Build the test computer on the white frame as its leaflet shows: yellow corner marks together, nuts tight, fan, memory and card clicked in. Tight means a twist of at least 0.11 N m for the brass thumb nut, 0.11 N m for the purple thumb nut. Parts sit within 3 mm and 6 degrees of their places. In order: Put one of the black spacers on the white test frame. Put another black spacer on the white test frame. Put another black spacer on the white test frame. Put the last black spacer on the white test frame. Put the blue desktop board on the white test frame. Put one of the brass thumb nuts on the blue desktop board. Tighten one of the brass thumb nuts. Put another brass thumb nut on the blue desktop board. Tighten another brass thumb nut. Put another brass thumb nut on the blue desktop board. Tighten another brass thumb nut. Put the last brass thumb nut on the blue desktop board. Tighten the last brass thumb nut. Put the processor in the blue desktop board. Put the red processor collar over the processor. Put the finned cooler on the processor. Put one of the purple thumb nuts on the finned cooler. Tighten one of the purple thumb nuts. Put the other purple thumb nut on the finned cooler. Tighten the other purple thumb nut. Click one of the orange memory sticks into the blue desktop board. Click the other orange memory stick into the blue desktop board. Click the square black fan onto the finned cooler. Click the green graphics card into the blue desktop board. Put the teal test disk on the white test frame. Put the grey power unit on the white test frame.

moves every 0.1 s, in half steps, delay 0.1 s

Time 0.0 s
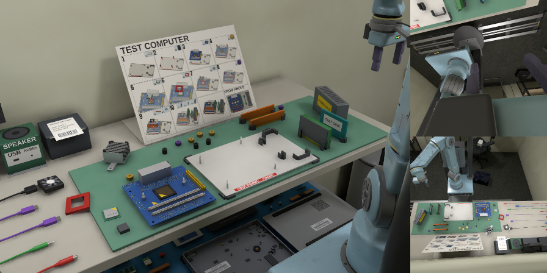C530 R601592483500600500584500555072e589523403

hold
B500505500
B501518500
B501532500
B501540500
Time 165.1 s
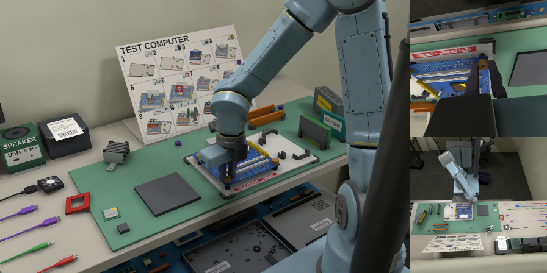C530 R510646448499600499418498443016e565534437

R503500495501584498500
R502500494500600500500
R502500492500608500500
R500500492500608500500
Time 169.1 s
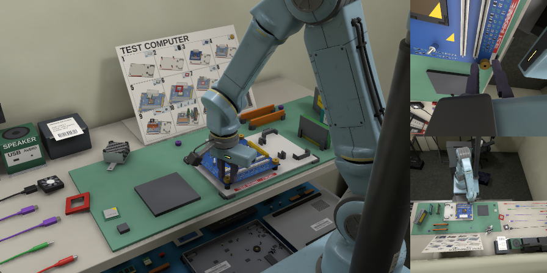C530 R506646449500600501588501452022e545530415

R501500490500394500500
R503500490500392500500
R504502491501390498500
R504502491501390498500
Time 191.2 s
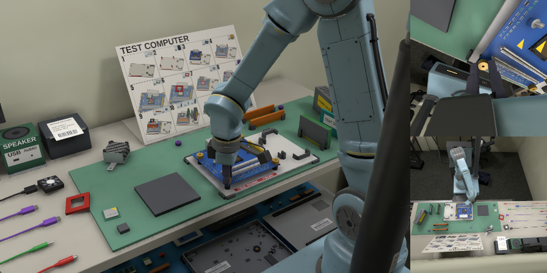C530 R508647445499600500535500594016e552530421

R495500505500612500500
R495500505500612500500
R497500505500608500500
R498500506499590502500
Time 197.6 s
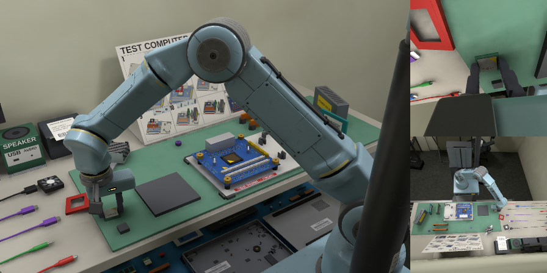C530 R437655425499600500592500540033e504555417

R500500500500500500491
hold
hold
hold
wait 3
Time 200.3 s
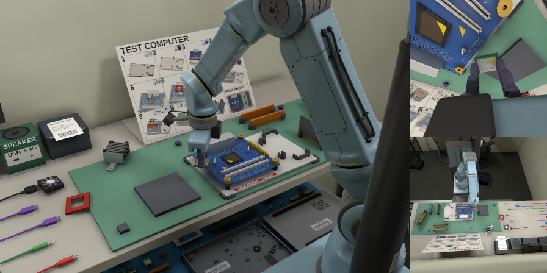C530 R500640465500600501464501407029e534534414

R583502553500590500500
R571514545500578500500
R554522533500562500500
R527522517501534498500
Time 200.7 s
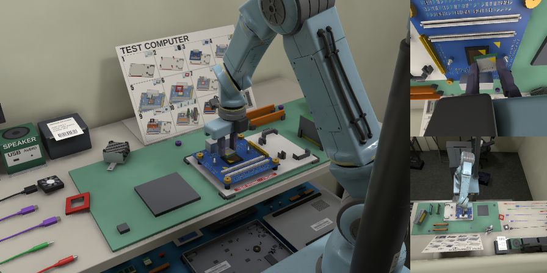C530 R515643475500600501418500443029e534535418

R509516506
R500508500
R500502500500500500500
hold
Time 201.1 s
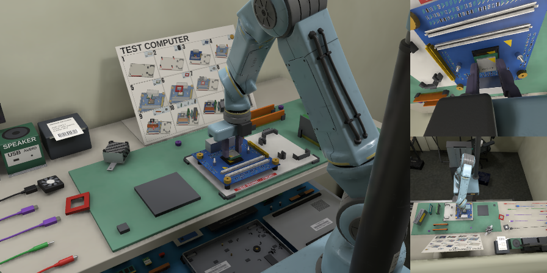C530 R516645475501600501415501448029e532536419

hold
R499502498
R499508498
R501510498
R500508500
R500506500
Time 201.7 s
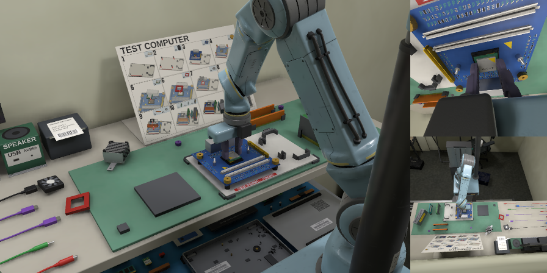C530 R516647475501600501415501447029e531537420

R500506500
R500506500
hold
R500500500500500500504
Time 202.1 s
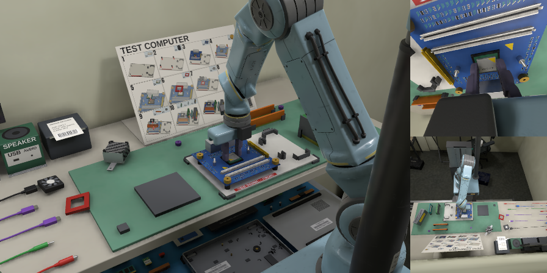C530 R516648475501600501415501448029e531537420

hold
hold
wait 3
R500500500500500500510
R500500500500500500505
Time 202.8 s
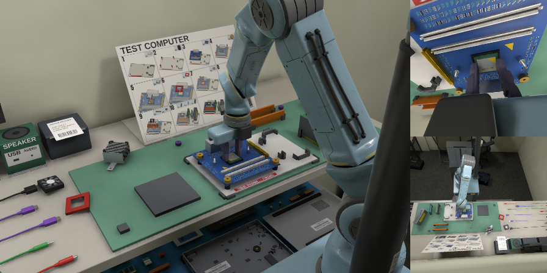C530 R516648475501600501415501448029e531537420

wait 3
R500500500
R502500501
hold
hold
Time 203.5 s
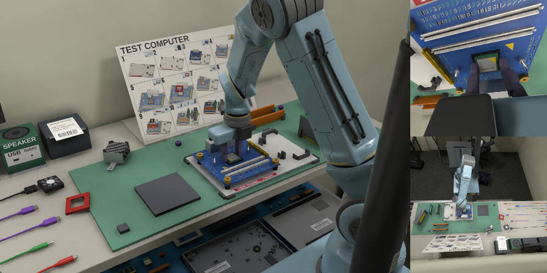C530 R517648475501600501415501448034e531537420

hold
R500480500
R494462498500496500529
R464464487499472502500
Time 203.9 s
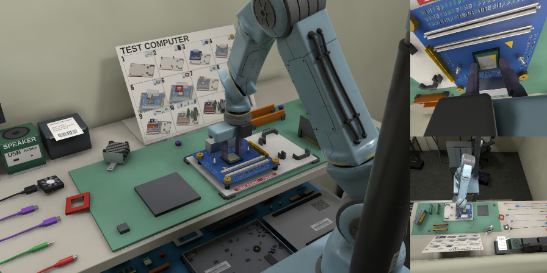C530 R516643475500600501416501447034e533535418

R432480474498448501500
R410494466498432501500
R401502460496424501500
R399506459496424501500
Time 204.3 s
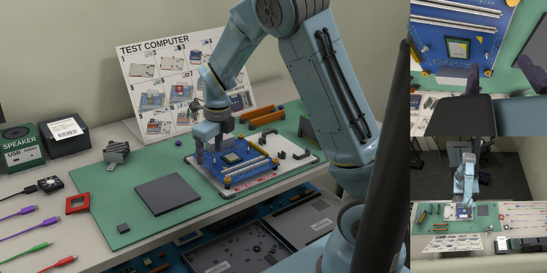C530 R501641469500600499444499417063e532535416

R397506461496422501500
R398508461496422499500
R398508461496424499500
R399508459496424499500
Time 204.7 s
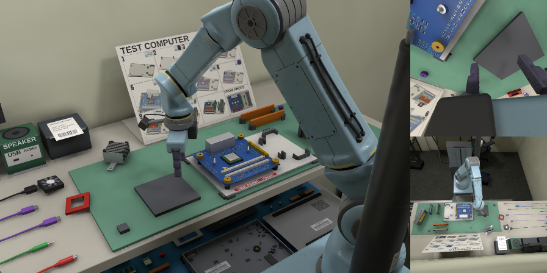C530 R478642460502600496501496400063e524540416

R400506462497424497500
R398506461497422497500
R398508461497422497500
R398508461497422497500
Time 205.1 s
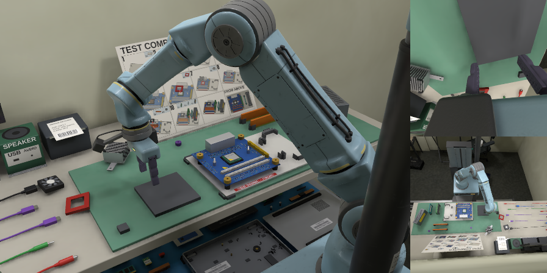C530 R455644451507600496557492418063e513548417

R398508461499422496500
R398508463501424496500
R398508461499424496500
R398510463499422496500
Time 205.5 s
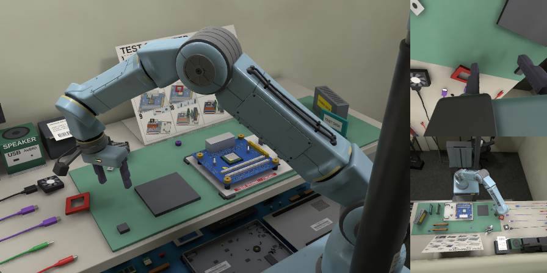C530 R430646441513599501595488472063e496564417

R403512467501426498500
R419516471502436499500
R440520478502452499500
R468518488500474500500
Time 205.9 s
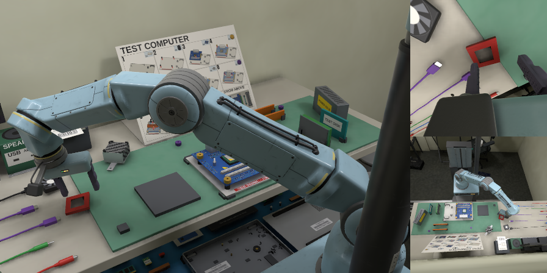C530 R412649435513599508597485519063e484582414

R490516497500492500500
hold
hold
R500500500
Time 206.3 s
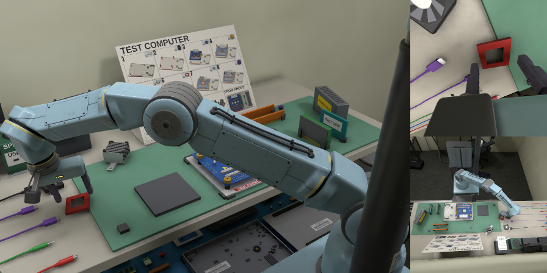C530 R411651435513599509596485522063e483584414

hold
R500502500
R502512501
R503522503500498500500
R503524503
R504520501
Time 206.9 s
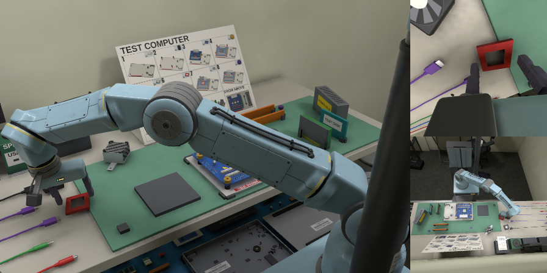C530 R411654435513599509596485523063e483584414

R504514501
R504508501
hold
hold
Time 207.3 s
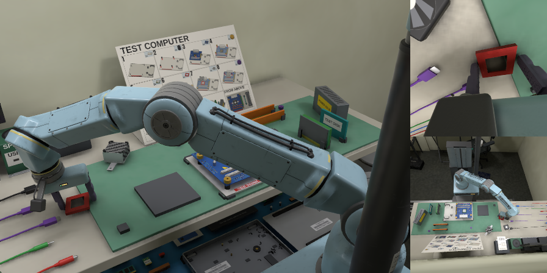C530 R412657435513599509596485523063e483584415

hold
R499500502500500500485
hold
hold
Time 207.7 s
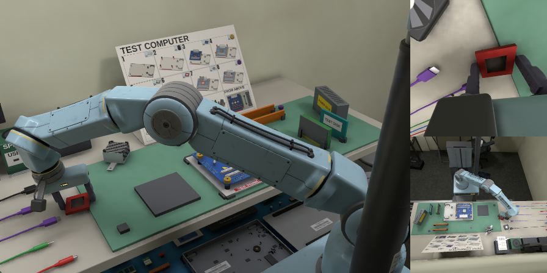C530 R412657435513599509596485523055e483584415

hold
hold
hold
R500500500500500500490
hold
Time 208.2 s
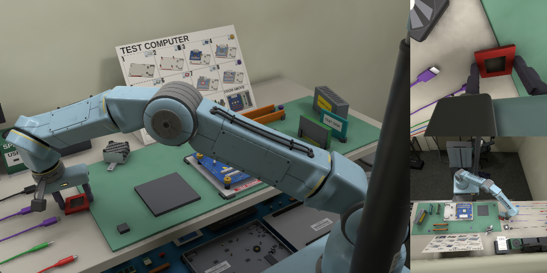C530 R412657435513599509596485523055e483584415

hold
hold
hold
R500488500
R504474501
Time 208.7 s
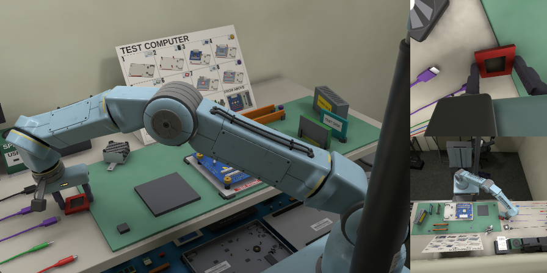C530 R412657435513599509596485523055e483584415

R530468510500498500500
R560472522498494501500
R585470532497492503500e569404530
R598474536497490503500
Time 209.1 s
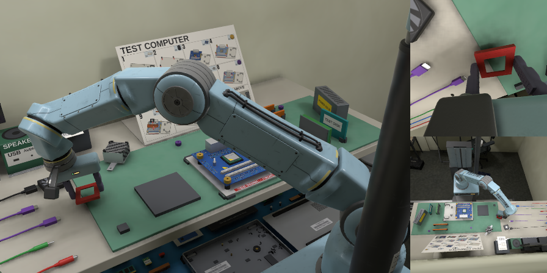C530 R424650440511599508596487527055e493568418

R603478535497490503500
R604478535497490503500
R602478537497492503500
R604480537497492503500
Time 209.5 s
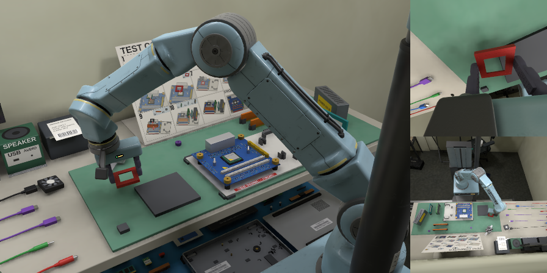C530 R447645448507600507594491534055e511551423

R602480537497490503500
R602480537498490501500
R604480537498490501500
R602480537497490503500
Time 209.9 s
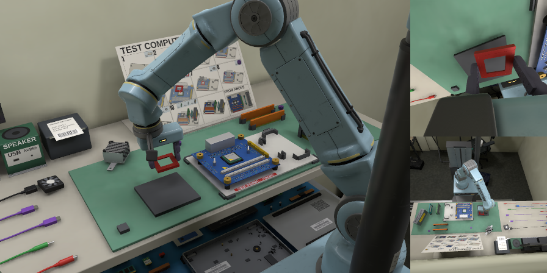C530 R470640456504600505591495541055e528540425

R604478537497490503500
R602482537495492503500
R604494537495492503500
R602506537497490503500
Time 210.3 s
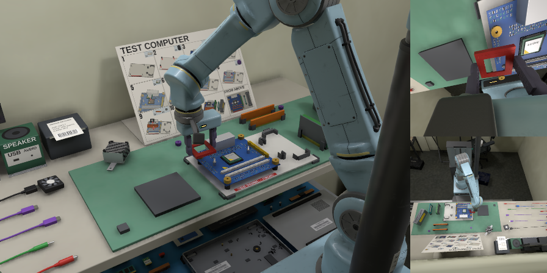C530 R493637465500600502588499547055e544533426

R581522529498492501500
R562536522498494501500
R534540513
R511530505
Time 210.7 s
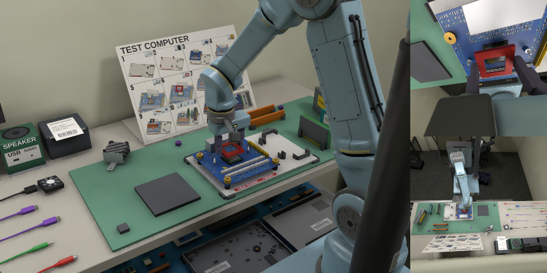C530 R507644470498600500586501552055e549533429

R500516500
R500506500
R500500500
hold
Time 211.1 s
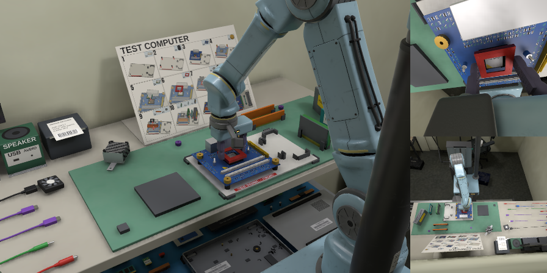C530 R507646470499600501586501552055e548534431

R500500500
R500504500
R500506500
R500508500
R500510500
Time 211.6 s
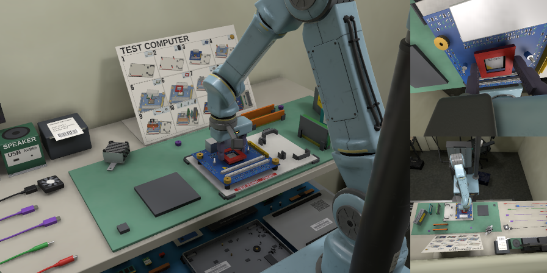C530 R507646470499600501586501552055e547534431

R500510500
R500508500
R500500500
hold
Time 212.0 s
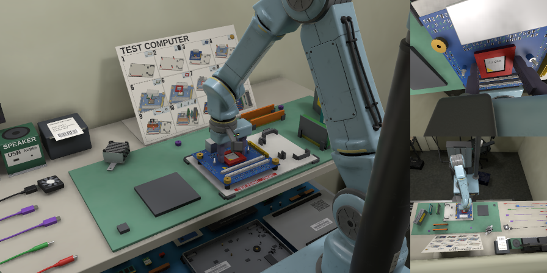C530 R507649470499600500586501552055e547535432

hold
hold
hold
hold
hold
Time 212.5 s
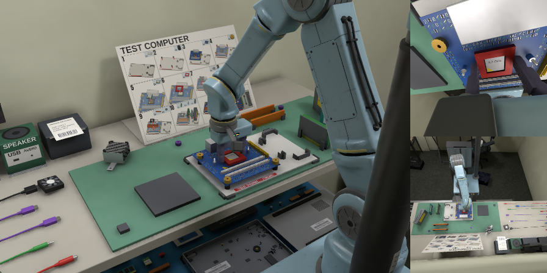C530 R507648470499600501586501552055e547535432

hold
R499502502
R500504500
hold
R501502498
R502502501
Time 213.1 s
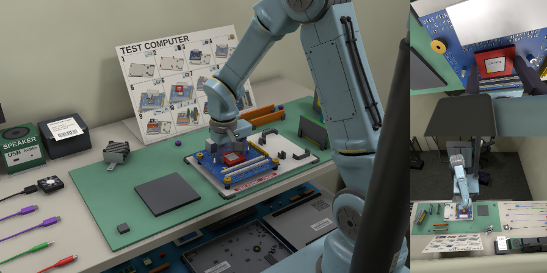C530 R507649470499600501586501552055e547535432

R499504502
hold
hold
R501502498
hold
R500502500
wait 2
R500502500500500500510
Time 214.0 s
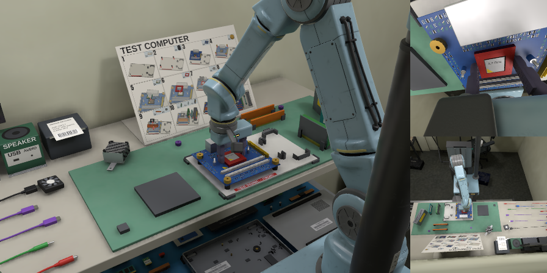C530 R507649470499600501586501552055e546535432

R500502500500500500505
hold
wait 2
R498500499
hold
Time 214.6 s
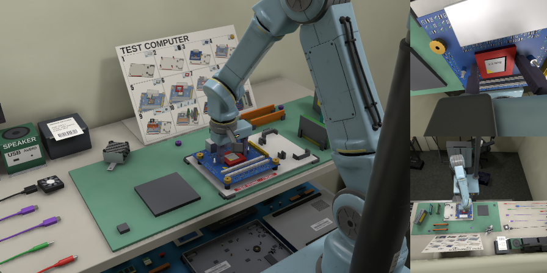C530 R507649470499600501586501552060e546535432

R498500499
hold
hold
R500490500
R500480500
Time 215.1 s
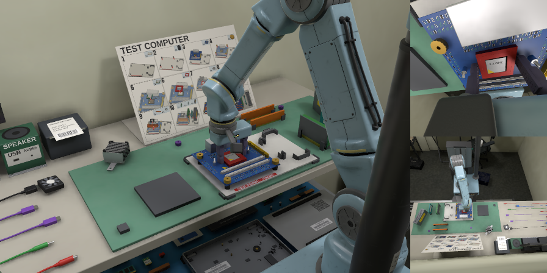C530 R507649470499600500586500552060e546535432

R500468500
R494462500500496500504
R466466504500486500500
R432478507500476500500
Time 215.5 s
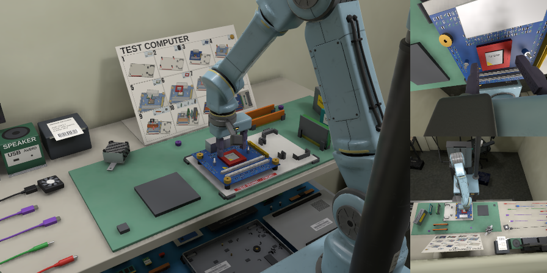C530 R505641470499600501584500554064e548533429

R407490509498470499500
R398496511500466500500
R396500512500464500500
R392502511500464500500
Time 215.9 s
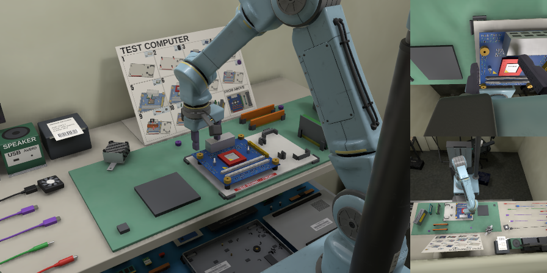C530 R485639472499600500569500572064e538540435

R392502511500466500500
R396502510500466500500
R394500510499464502500
R394502512499464502500
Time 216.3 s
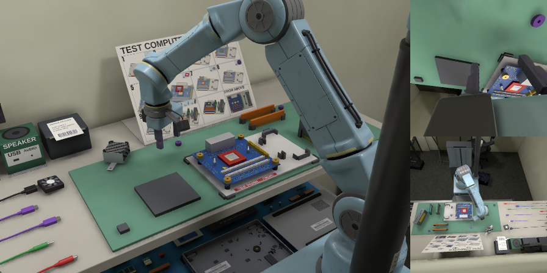C530 R461640474500600500547500588064e524551441

R396504512500466500500
R400508509502468501500
R417512507501472502500
R438516507499478502500
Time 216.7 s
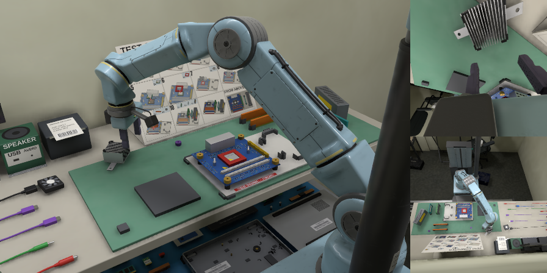C530 R441641476500600500525500597064e512563444

R468516504500488500500
R489514501
R499506502
hold
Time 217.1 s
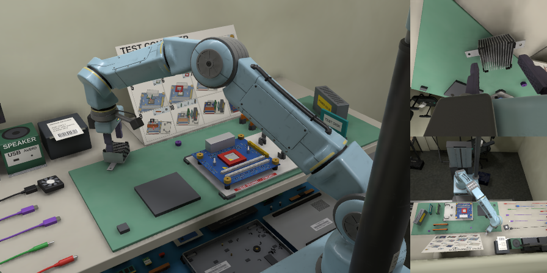C530 R433644477500600500515500599064e505571445

hold
hold
R500514500
R500528500
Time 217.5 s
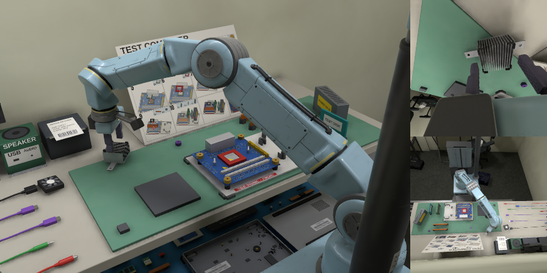C530 R433645477500600500515500599064e505571445

R501532502500502500500
R501526502
R501516502
R499508502
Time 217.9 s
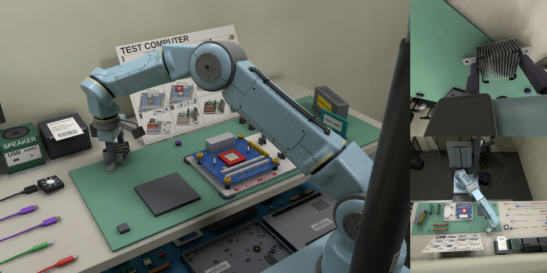C530 R433651477500600500516500599064e504573446

hold
R500502500
R500500500500500500485
R500500500
hold
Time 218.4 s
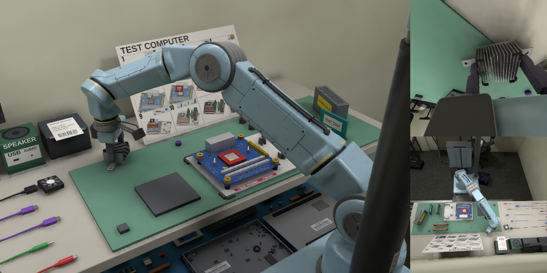C530 R433651478500600500516500599062e504574446

hold
hold
hold
R500500500500500500490
hold
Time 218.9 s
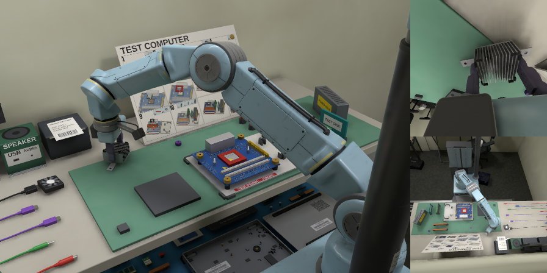C530 R433651478500600500516500599055e504574446

hold
hold
hold
R500494500
R504486499
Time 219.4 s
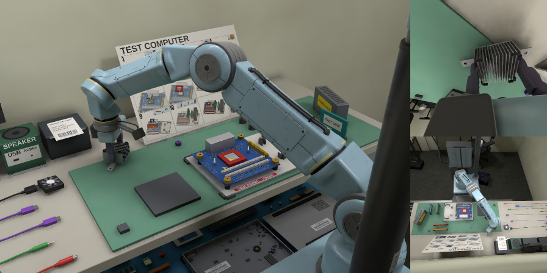C530 R433651478500600500516500599055e504574446

R523472498500508500500
R549460494500520500500
R577454491500528500500
R596456490500532500500
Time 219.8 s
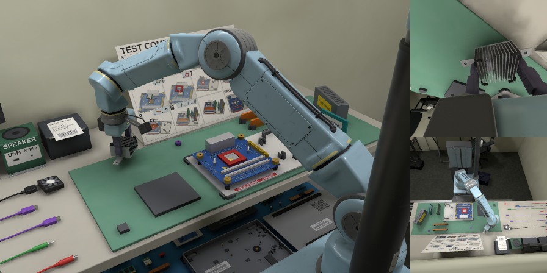C530 R440645477499600500526500597055e509567445

R610462489500536500500
R613468486500536500500
R613472486501536498500
R615472488501536498500
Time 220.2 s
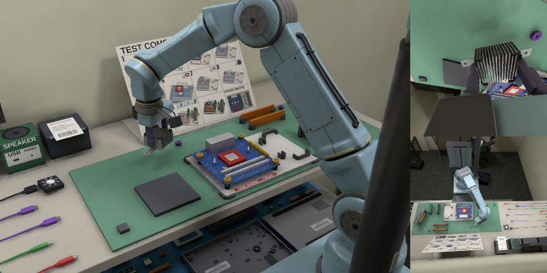C530 R464637474499600500551501586055e526549440

R615472488500536500500
R615476487500536500500
R613488486499536498500
R610502489499536498500
